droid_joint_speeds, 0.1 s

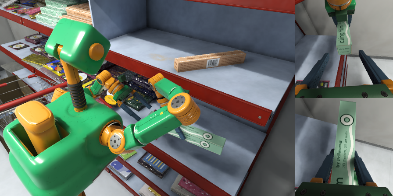R joints 140 42 -120 121 105 -108 -36, 313 -269 257, 9 -56 -83, -98 -18 2, 44. L joints 55 24 -38 139 74 -79 -165, 282 -77 276, 16 -85 -50, -98 -18 0, 80. Torso joints 768. Camera -195 -526 820, 61 54 -58, 66 -75 -1

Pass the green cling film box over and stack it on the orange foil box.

[0.01, 0.01, -0.01, 0.00, -0.01, 0.00, -0.01, 0.58, -0.04, 0.00, 0.01, 0.00, -0.01, 0.00, -0.03, 0.00, 0.099]
